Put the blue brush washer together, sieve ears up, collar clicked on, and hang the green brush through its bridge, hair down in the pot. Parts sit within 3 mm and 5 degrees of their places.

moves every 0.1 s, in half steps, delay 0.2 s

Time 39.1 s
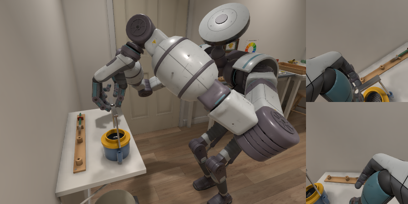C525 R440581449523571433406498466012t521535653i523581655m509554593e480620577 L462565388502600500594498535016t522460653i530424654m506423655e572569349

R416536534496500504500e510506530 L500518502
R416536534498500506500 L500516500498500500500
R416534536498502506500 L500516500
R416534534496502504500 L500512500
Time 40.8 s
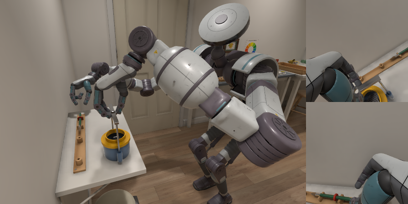C525 R400598464517569430406489467012t521535653i523581655m509554593e483623583 L462572388501600499593499536016t522460653i530424654m506424655e574573348

R506530456498500500500 L500520500
R506530464 L500516500
R506530474 L500510500
R504524484t500502500i500499500 L500504500t500491498i499505499m501505498
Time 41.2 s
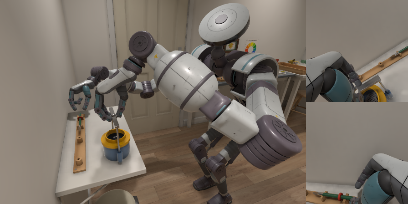C525 R401604455517569430406489467012t521535653i523581655m509554593e484626578 L462576388501600499593499537016t522460653i530425654m506424655e575575348

R502518492t500505500i500496500 Lt500497499i500502499m500502499
R500512496t500505500 Lt500501500i500499500m500499500
R500508498t500505500i501496500
Rt500504500i501496500 L500500500t500499500
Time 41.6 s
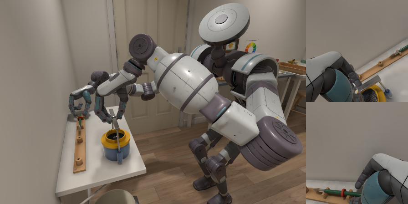C525 R402608452517569429406489467008t522538653i523579655m509554593e485628576 L462577388501600499593499537017t522461653i530424654m506423655e575575348

Rt500504500i501496500 L500492500t500499500
Rt500504500i500496500 L502482500502500500500t500502500i500498500m500498500e498486500
Rt500504500i500496500 L506468490506500502500t500506500i500493500m500493500e510484494
Rt500499500i500496500 L516460476510500504500t500502500i500498500m500497500
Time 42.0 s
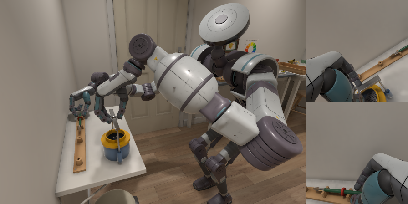C525 R402609452517569429406489467001t522543653i524574655m509554593e485628576 L462576388501600500593499537020t522462653i530423654m506422655e575574348

Rt500499500i501496501 L530462456520498508500t500503500i500496500m500497499
R500498498t500503499i500499499 L540468436528498512500t500505500i500495500m500496499
R502492498t501510498i501495498m500500498 L548474422534498514500t500508500i500491500m500493500
R502484498t501515496i501491496m500499496 L554478418536498516500t500511500i500489500m500490500e602518472
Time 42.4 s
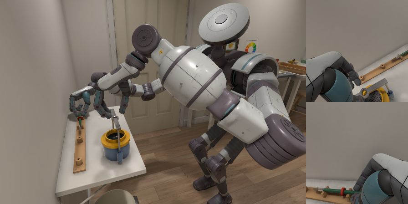C525 R401609452517569429406489467000t522542654i524571656m509554593e485628576 L466568382497599510593499537028t521466653i530419654m506417654e584574344

R500472500t501514496i502489496 L554486416538498516500t500511500i500489500m500489500e608518476
R500462502i502487496m500500496 L554496418538498516500t500509500i500491500m500491500e612516480
R500458500m500500496 L554512418538498514500t500506500
R500460500m500500496 L554524418538498514500
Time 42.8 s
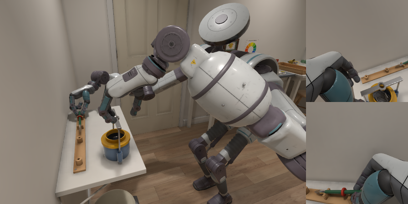C525 R402605452517569429406489467000t521547653i524571655m509553589e483626576 L477564366485593535592500538052t521478653i530406654m505405654e606578339

R498466500m500500496 L550528422536498514500
R500478500 L546528428532498514500
R500492500m500500496 L536520446524498510500
L524514464518498506500
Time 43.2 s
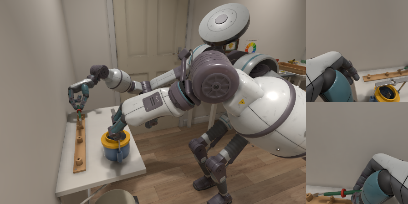C525 R402597452517569429406489467000t521547653i524571655m509554584e481623575 L488567350475578557592500540060t521482653i530402654m505402655e627581338

Rt502512496m500500497 L510508482
Rm500501498
R500500500 L500500500500500500500
Rm500502498
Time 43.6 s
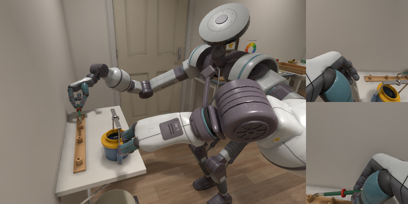C525 R402596452517569429406489467000t521547653i524571655m509554581e481623575 L492569344471571565591500540060t521482653i530402654m505402655e633581339

hold
R500496500
R500484496504498504500
R500466492510496508500e482466494
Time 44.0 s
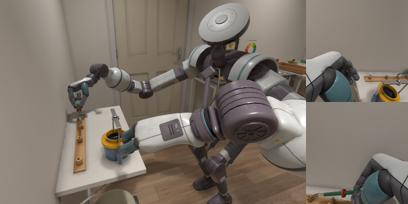C525 R402596452517569429406489467000t521547653i524571655m509556579e481623575 L492569344471570565591500540060t521482653i530402654m505402655e633581339

R502438484516492514500e468444486 L500500500
R506416478520490520500e460428476
R510402472524490524500
R512396468526488526500
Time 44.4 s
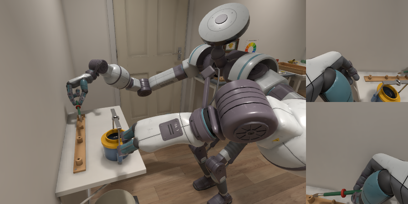C525 R402587450514575436409485462000t521547653i524571655m509556578e475612572 L492569344471571565591500540060t521482653i530402654m505402655e633581339

R520400464526488524500
R528406458526488524500 L500500500
R536416450526488526500
R544422444526486526500
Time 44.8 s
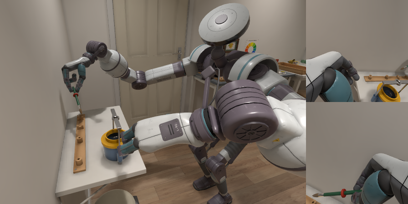C525 R405567443504587452416477451000t521547653i524571655m509556578e467594562 L492569344471571565591500540060t521482653i530402654m505402655e633581339

R552428440526486526500
R556430438526488526500t503511497e490418444
R560434438526488526500e494416440
R562434436526488524500e498414436
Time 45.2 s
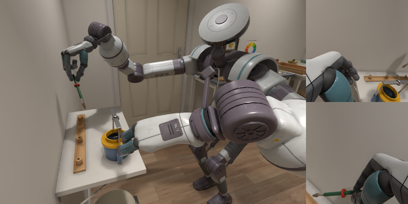C525 R414551432491595469426473438000t521547653i524571655m509556578e464577549 L492569344472571565591500540060t521482653i530402654m505402655e633581339

R564442434526488524500
R564450432526488526500
R568460432526486526500
R570470432526486526500
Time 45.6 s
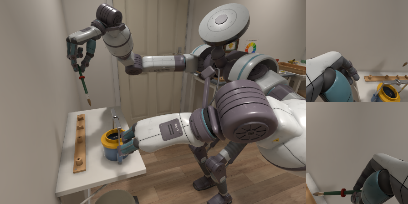C525 R427538419475596486437473427000t522546653i524571655m509556578e465560535 L492569344472571565591500540060t521482653i530402654m505402655e633582339

R572480432526488524500
R574486432524488524500e524444434
R576492432524486526500
R576494434524486526500
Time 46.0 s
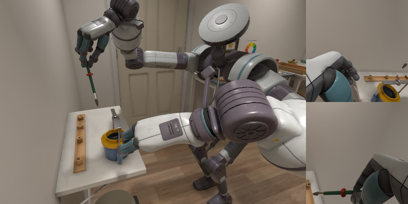C525 R441532406458591502449478417000t522546653i524571655m509556578e469548521 L492569344472571565591500540060t521482653i530402654m505402655e633581339

R576502436524488524500
R570500440522490522500
R554502454518492516500
R536502472512494510500e520476468
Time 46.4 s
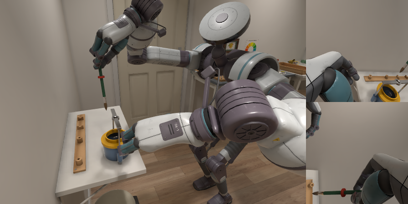C525 R456531392441580512461485409000t522546653i524571655m509556578e476540507 L492569344472571565591500540060t521482653i530402654m505402655e633580339

R516500488 Le498504498
hold
hold
hold
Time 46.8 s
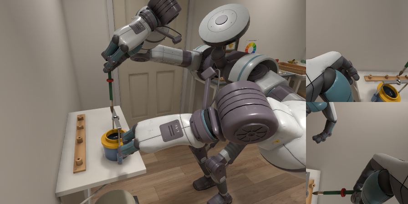C525 R463531387435575516464489407000t522546653i524571655m509556578e479536503 L492569344471570565591500540060t521482653i530402654m505402655e633581339

hold
hold
hold
R500502500
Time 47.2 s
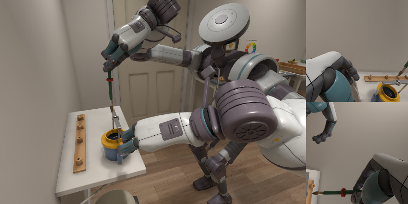C525 R463531387436575516465489407000t522546653i524571655m509556578e478537503 L492569344471571565591500540060t521482653i530402654m505402655e633581339

hold
R500500498
hold
hold
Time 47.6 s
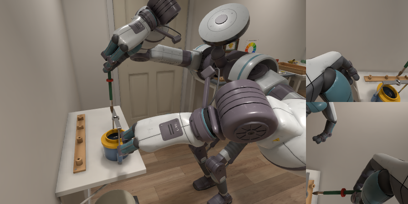C525 R463531387436575516465489407000t522546653i524571655m509556578e478537503 L492569344471571565591500540060t521482653i530402654m505402655e633581339

R502502502502500500500
R502506504
R504512504502500498500
R504518504502500496500
R504526504
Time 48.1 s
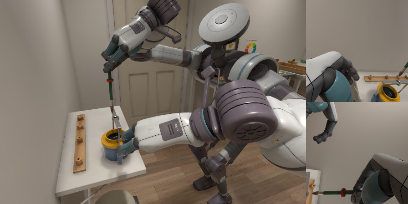C525 R463532387436575516465490407000t522546653i524571655m509556578e478537503 L492569344471571565591500540060t521482653i530402654m505402655e633581339

R502534502500500498500
R500544500
R498554500
R498564500
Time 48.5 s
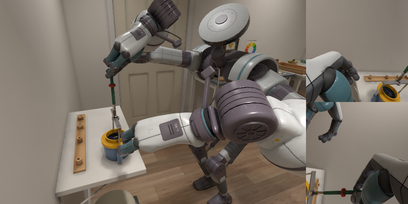C525 R464538388437576517464491407000t522546653i524571655m509556578e477542504 L492569344471571565591500540060t521482653i530402654m505402655e633581339

R498568500
R498570500e490534512
R498568498e492534510
R496558498
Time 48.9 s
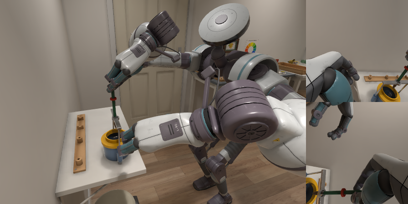C525 R463552388437576517464491407000t522546653i524571655m509556578e475550506 L492569344471571565591500540060t521482653i530402654m505402655e633581339

R496548498
R496528500
R498516500
hold
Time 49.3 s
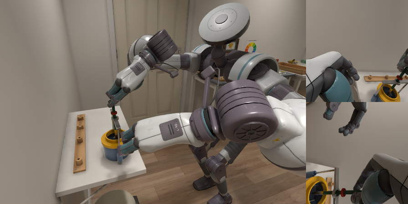C525 R462563387437576517464491407000t522546653i524571655m509556578e474556507 L492569344471571565591500540060t521482653i530402654m505402655e633580339

hold
hold
hold
hold
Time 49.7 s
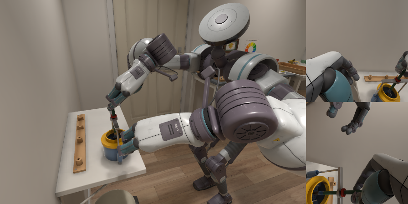C525 R462564387438576517464491407000t522546653i524571655m509556578e474557507 L492569344471571565591500540060t521482653i530402654m505402655e633580339

hold
R500498502
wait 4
R500502500
R500502500500500498500
R498502500
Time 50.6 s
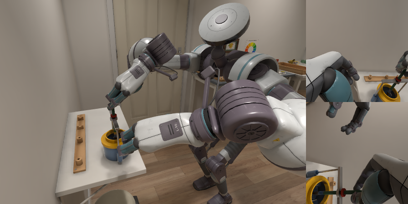C525 R462564387438576517464491407000t522546653i524571655m509556578e473557507 L492569344471571565591500540060t521482653i530402654m505402655e633580339

R498502500500500498500
R500504500
R500504500
R500504500t502508498i502490497
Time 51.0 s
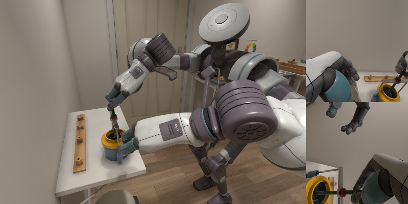C525 R462565387439577517464492407000t522546653i524571655m509556578e473557507 L492569344471571565591500540060t521482653i530402654m505402655e633580339

Rt501503499i501497499
Rt500499500i500501500
hold
Rt500499500i499501500
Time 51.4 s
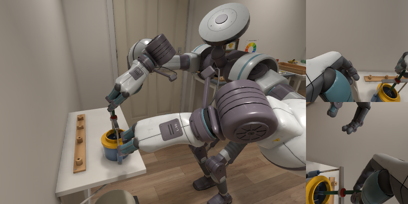C525 R462565387439577517464492407000t522545653i525572655m509556578e473558507 L492569344471571565591500540060t521482653i530402654m505402655e633580339

hold
Rt500497500i499503500
Rt500494500i499505500m500498503
Rt500495500m500499504
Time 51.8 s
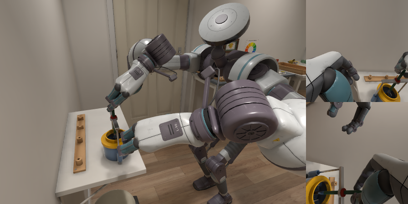C525 R462565387439577517464492407001t522544653i524573655m509556578e473558507 L492569344471571565591500540060t521482653i530402654m505402655e633580339

Rt500497500i500502500m500499510
Rm500501506
Rm500500504
Rt500499500i500501500m500500503
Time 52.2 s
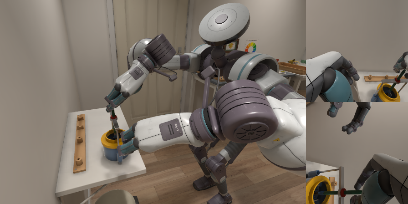C525 R462565387439577517464492407007t521539653i524577655m509555587e473558507 L492569344471571565591500540060t521482653i530402654m505402655e633580339

R506492498t500496500i499504500m500500503
R514482498t500492500i499507500
R528468496t500490500i499510500m500500503
R540456500t500501500i500499500
R554446512t500501500i500500499e508462490
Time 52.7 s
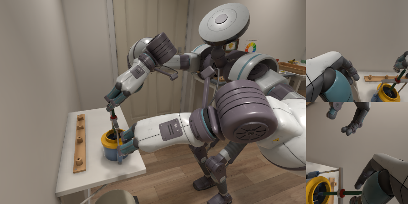C525 R464563387439577517464492407015t521534653i523582655m509555590e474556506 L492569344471571565591500540060t521482653i530402654m505402655e633581339

R562444530t500498500i500502500m500500501e502438512
R568442544t500492500i499508500e500406530
R568448552i499507500e504386546
R554458544e508402540
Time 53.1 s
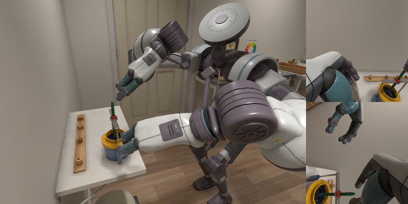C525 R476552391438577516465491407018t521532653i523585655m509555592e475543508 L492570344471570565591500540060t521482653i530402654m505402655e633581339

R534474530e508442522
R514490514e502478512
hold
hold
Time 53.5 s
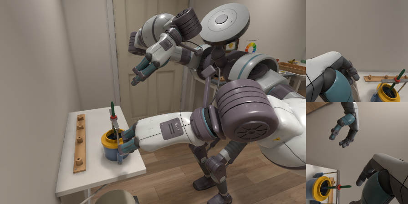C525 R486544399438577516465491407026t521526653i522591655m509555592e476529513 L492569344471570565591500540060t521482653i530402654m505402655e633581339

hold
hold
hold
hold
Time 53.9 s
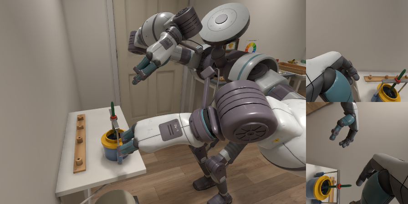C525 R486544399439577517464492407027t521526653i522591655m509555592e476529513 L492569344471571565591500540060t521482653i530402654m505402655e633581339

hold
hold
hold
hold
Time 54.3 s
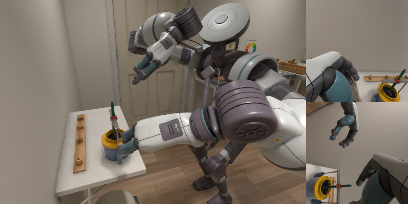C525 R486544399439577517464492407027t521526653i522591655m509555592e476529513 L492569344471571565591500540060t521482653i530402654m505402655e633581339

hold
hold
hold
hold
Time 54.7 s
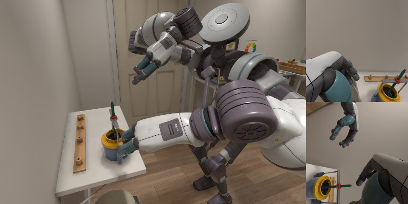C525 R486544399439577517464492407027t521526653i522591655m509555592e476529513 L492569344471571565591500540060t521482653i530402654m505402655e633581339

done
